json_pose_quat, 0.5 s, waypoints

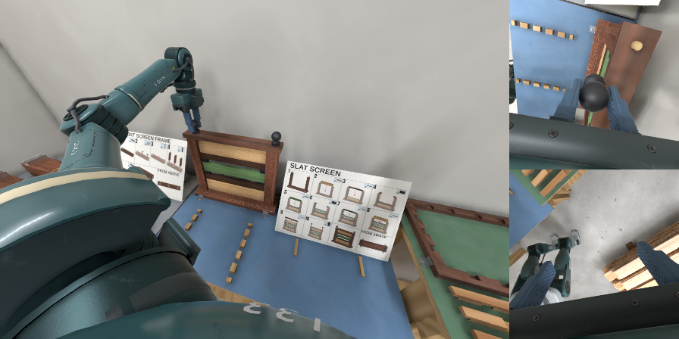R 348 -443 545, 0 0 -100, 0 -100 0, 110. L 391 620 390, 0 -1 -100, 91 41 -1, 34. Base. Head 42 38. Camera 94 57 650, 59 53 -61, 67 -75 0
{"right": {"position": [0.348, -0.443, 0.545], "rotation": [0.000, -1.000, 0.000, 0.000], "gripper": 0.110}, "left": {"position": [0.391, 0.620, 0.390], "rotation": [0.003, 0.544, 0.839, -0.005], "gripper": 0.034}, "base": [0.000, 0.000, 0.000], "head": [0.728, 0.660]}

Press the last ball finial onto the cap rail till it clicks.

{"right": {"position": [0.349, -0.443, 0.545]}, "left": {"position": [0.407, 0.693, 0.388], "rotation": [0.000, 0.544, 0.839, 0.000], "gripper": 0.000}, "head": [0.726, 0.660]}
